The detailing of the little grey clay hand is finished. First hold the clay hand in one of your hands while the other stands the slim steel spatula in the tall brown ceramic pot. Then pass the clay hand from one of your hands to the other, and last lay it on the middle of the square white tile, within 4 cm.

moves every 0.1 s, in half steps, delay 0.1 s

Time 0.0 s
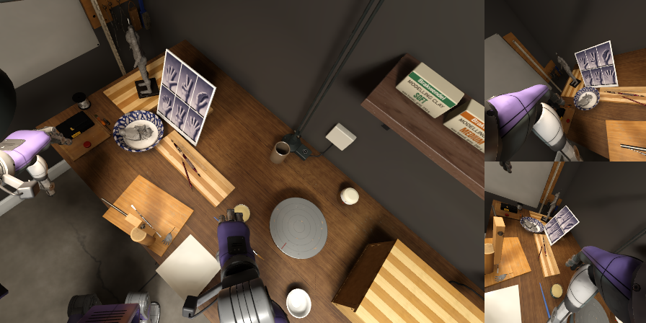C566 R510648264500600500497500600096t515488623i521606624m504606625r487607622e530658198 L418635302500600500503500400096t515512623i521394624m504394625r487393622e350617267

hold
Rm500498500
Ri498500500m500481499r500489501
Ri496500500m500456485r500458494
Ri495500500m502446462r502437467
Rm502461457r503452448
Ri498500500m502484471r502481459
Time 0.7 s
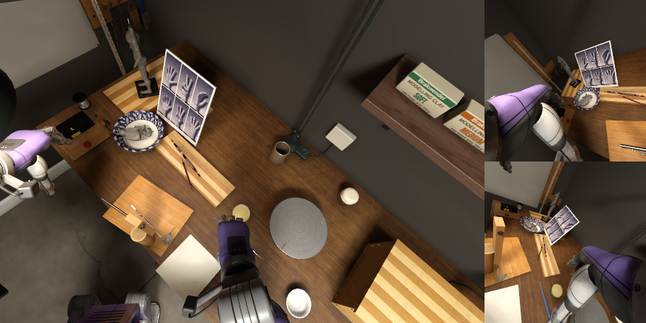C566 R510648264500600500497500600073t515488623i516604624m506547590r489542589e530658198 L418635302500600500503500400096t515512623i521394624m504394625r487393622e350617267

Rr501497481
Rm500499494r500499493
Ri500499500m500500495r500500495
R495508503498496501500t500506502i500494502
R487520510498490504500t500511501i500489501
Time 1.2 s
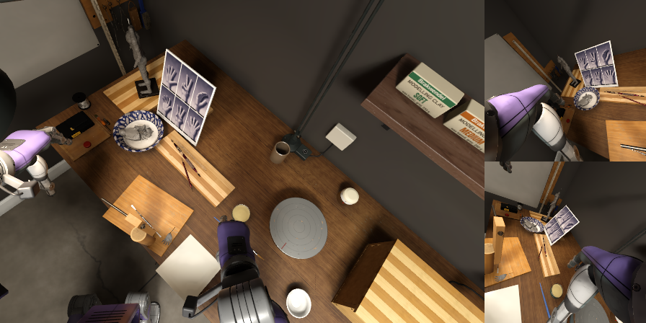C566 R510649264500600500496500600069t515489623i515603625m506543574r490540566e530659198 L418635302500600500503500400096t515512623i521394624m504394625r487393622e350617267

R477536516497482506500t500511501i500485498
R467550523496474509500t500510499i500489495
R460560527493468511500t500509495i500490488
R457564529493466511500t500511489i501489485
R457566529494466513500t501511484i501489489
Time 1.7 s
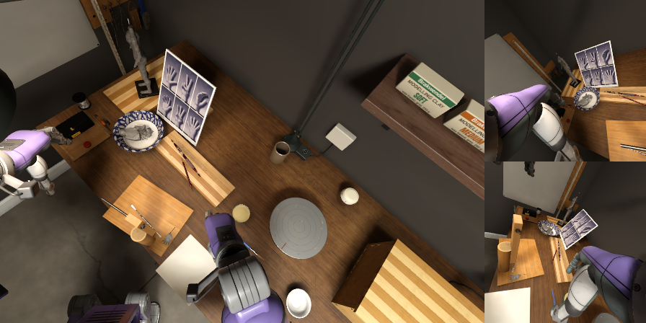C566 R501661269493600493473504596038t516508619i516580613m506543574r490540566e530660196 L418635302500600500503500400096t515512623i521394624m504394625r487393622e350617267

R457566529494466513500t501510487i501490495
R458566531494466513500t501511493i501491499
R456566532494466513500t501510497
R458564531494468513500t500508499
R457566529493466511500t500503499i501495498m500500499r500500499
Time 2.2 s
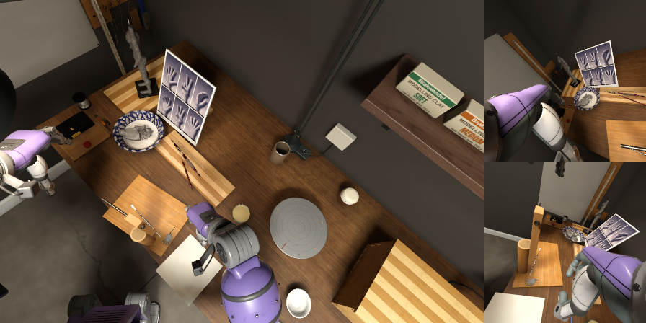C566 R489678277485598484445506583016t517525606i517568608m506543574r490540566e530660201 L418635302500600500503500400096t515512623i521394624m504394625r487393622e350617267

R458564526494466510500t499496500i500498500m500500501r500500499
R456564523494466513500t500501500m500500501r500500501
R455564514494466513500r500500501
R456562507493468511500t501504500
R457558501494468510500t501504499i501494498m500500499r500500499
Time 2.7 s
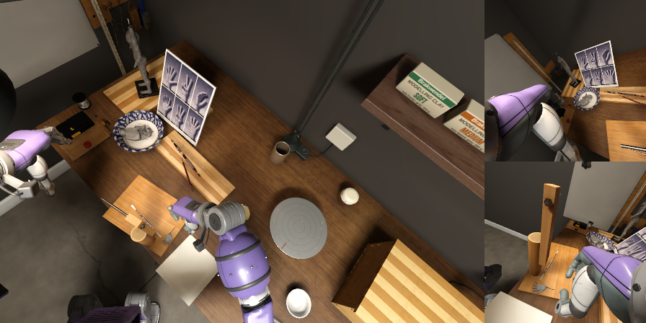C566 R478695281482594472422504563012t517527606i517566608m506543574r490540566e530660212 L418635302500600500503500400096t515512623i521394624m504394625r487393622e350617267

R461552499494470510500t501510496i502489494m500500497r500500497
R468542497496476509500t500500501i500501500m500501500r500500499
R476534498497482506500r500500501
R486520499498490504500m500500502
Rt500498500
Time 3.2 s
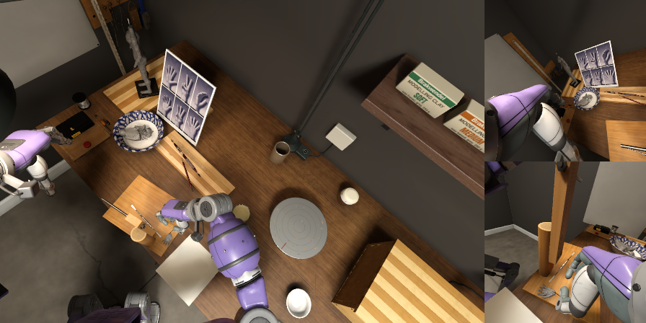C566 R470705280482592465411500546011t517529607i518565607m506544574r490540566e529660220 L418635302500600500503500400096t515512623i521394624m504394625r487393622e350617267

R499502498
hold
hold
R500502500
R498514492500496500500t500501500i500499500
R496528484500494500500t500504499i500496499m500500498r500500498
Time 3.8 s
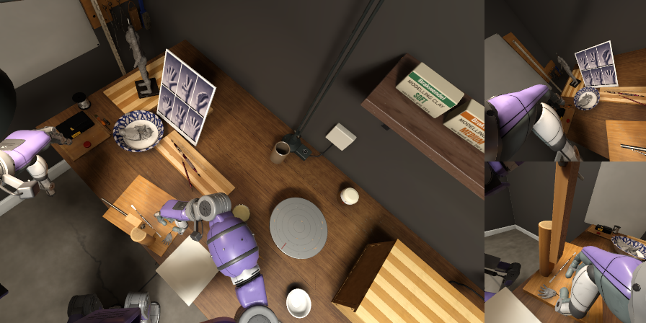C566 R470705280482592465411500546011t517528606i518565608m506543575r490540566e529661220 L418635302500600500503500400096t515512623i521394624m504394625r487393622e350617267

R494540478500494500500t500501500i500499500m500500499r501500500
R494544478500494500500t500503499i500497499m500500499r500500499
R496538481t500499501i500501501m500500501r500500501
R498526488
R498514492
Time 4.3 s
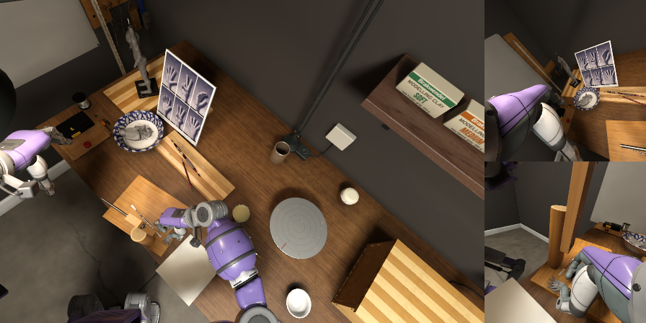C566 R469715275484592464409500542007t517531606i518563608m506543573r490540565e530662218 L418635302500600500503500400096t515512623i521394624m504394625r487393622e350617267

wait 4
R500502500
hold
hold
Rt500505500i500495500
hold
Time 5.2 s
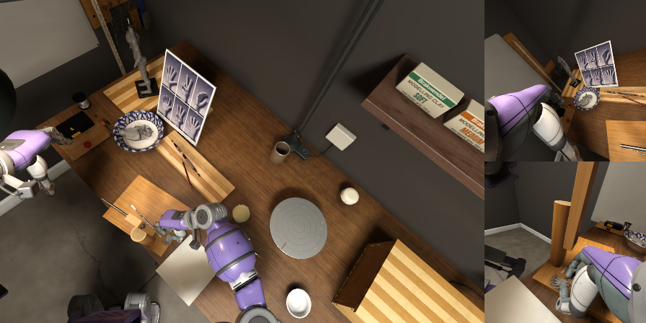C566 R469715274484592464409500542007t518531606i518563608m506543574r490540566e530662218 L418635302500600500503500400096t515512623i521394624m504394625r487393622e350617267

Ri501495500
Ri501495500
Ri501495500
R500502500t499503500i500495500
Rt500499499i500499499
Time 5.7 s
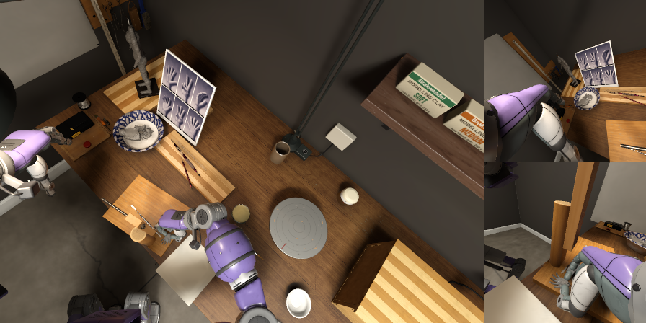C566 R469715274484592464409500542002t518533607i519558609m506543574r490540566e530662218 L418635302500600500503500400096t515512623i521394624m504394625r487393622e350617267

Rt500501499i500498499m500500499r500500499
Rm500500498r500500498
hold
hold
R503500517502494499500m500500499
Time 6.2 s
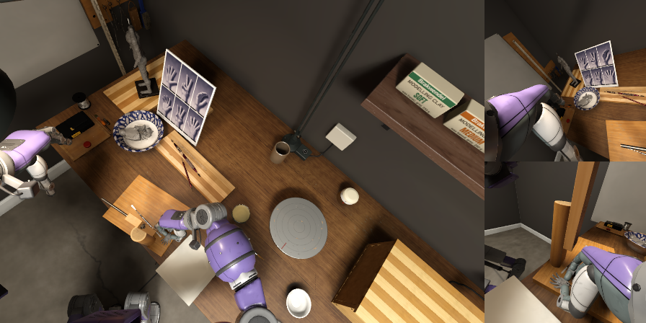C566 R469715274484592464409500542002t518533606i518558608m506543572r490540564e530662218 L418635302500600500503500400096t515512623i521394624m504394625r487393622e350617267

R505498534504488500500
R501498550506478499500i500498499r500500499
R494500559506470499500e479488581
R484500557508466498500
R478500550510466497500
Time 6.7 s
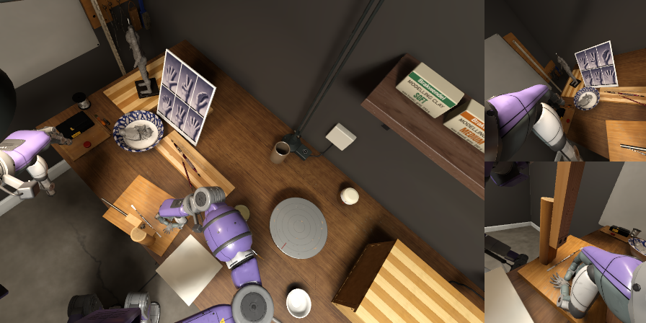C566 R468715286492594466403499523002t518533607i518558608m506543571r490540563e525660234 L418635302500600500503500400096t515512623i521394624m504394625r487393622e350617267

R473500541511466499500
R470500540511466499500
R464500541511466499500
R459500542509468500500
R453500543510466501500
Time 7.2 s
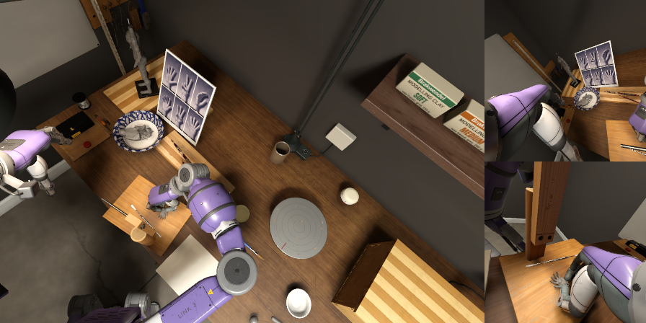C566 R460715297501596474400499492002t518533607i518558608m506543571r490540563e516659251 L418635302500600500503500400096t515512623i521394624m504394625r487393622e350617267

R449500543510466501500
R444500543511466503500
R443500542511466503500
R447500540508468502500
R448500539508470502500
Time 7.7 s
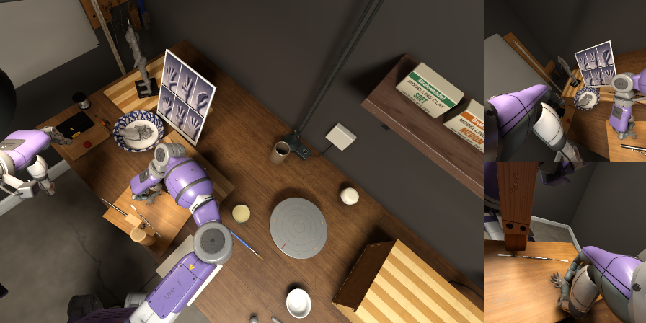C566 R447715308506598483407499463002t518533607i518557608m506543571r490540563e501658267 L418635302500600500503500400096t515512623i521394624m504394625r487393622e350617267

R459500533508476502500
R472500523505482501500
R485500511503490501500
R493502504
hold
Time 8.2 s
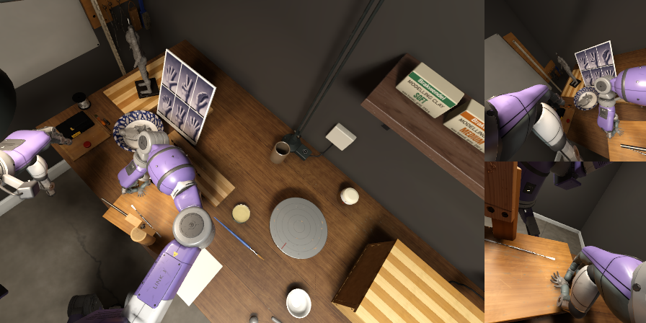C566 R440715313507599488413499450002t518533607i518557608m506543571r490540563e492659273 L418635302500600500503500400096t515512623i521394624m504394625r487393622e350617267

hold
hold
Rt500500499i500500499r500500501
Rt500498500i500504500m500500502r500500502
Rt499497500i499506500r500500503
Rm500500502
